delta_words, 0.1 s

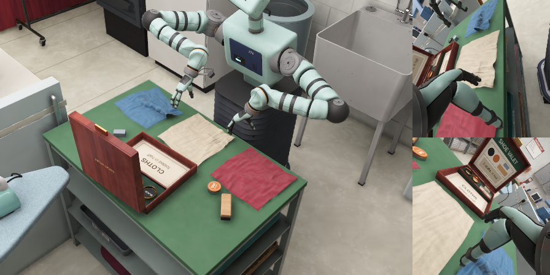R -53 1161 1512, 0 100 0, -71 0 -71, 81, tips 13 -10 103, 18 89 104, 3 90 105. L 197 1233 1418, 20 98 -1, 98 -20 0, 81, tips 13 11 103, 18 -89 104, 4 -88 106. Base. Camera 2100, 3 67 74, 100 -4 0

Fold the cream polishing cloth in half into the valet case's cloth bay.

R left 1 down 4 away 1t500500500i500500500 L left 18 up 11 near 8 tipnear 1 ccw 8 tipleft 2t500500500i500500500m500499500 B500500500
